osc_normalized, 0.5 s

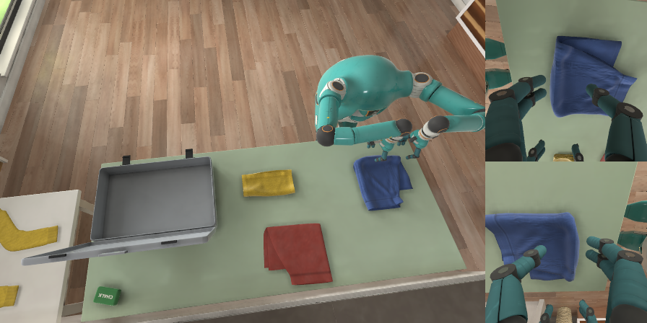R 415 -74 172, 0 0 -100, -100 -2 0, 61, tips 0 -40 146, 12 39 147, -12 39 147. L 420 87 171, 1 1 -100, 100 3 1, 61, tips 0 40 145, 12 -39 146, -12 -39 147. Base. Camera 880 -803 1269, -41 5 -91, 12 99 0

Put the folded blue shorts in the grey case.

[0.000, 0.000, 0.000, 0.000, 0.000, 0.000, 0.02, 0.000, 0.000, 0.000, 0.000, 0.000, 0.000, 0.000, 0.000, 0.000, 0.000, 0.000, 0.000, 0.000, 0.000, 0.000, 0.02, 0.000, 0.000, 0.000, 0.000, 0.000, 0.000, 0.000, 0.000, 0.000, 0.000, 0.085, 0.000]
